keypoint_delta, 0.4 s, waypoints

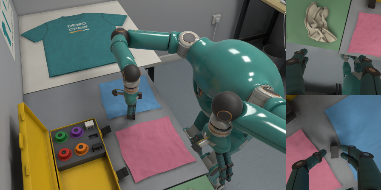R -55 871 777, -4 100 0, 8 1 100, 36, tips 0 -27 145, 12 26 147, -12 26 146. L 200 677 417, 0 100 0, -48 0 88, 126, tips 0 75 145, 12 -74 147, -12 -74 147. Base. Camera 1689, 0 70 72, 100 0 0

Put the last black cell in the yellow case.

R500507500501499505500499496t500500500i500500500m500500500
